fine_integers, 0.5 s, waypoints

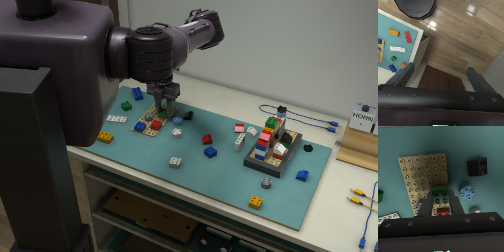R 550 -158 49, 0 0 -100, -29 -96 0, 30. L 432 353 455, 0 0 -100, 0 100 0, 110. Base. Camera -758 -415 991, 79 10 -60, 13 -99 1
54966,-15832,4876,-31069,4595,21,3046,43210,35327,45549,-7,-31403,7,11000,0,0,0

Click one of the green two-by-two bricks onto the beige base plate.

55053,-16066,4249,-31078,4590,29,0,43255,35357,45520,-7,-31409,1,11000,20,-1,-1
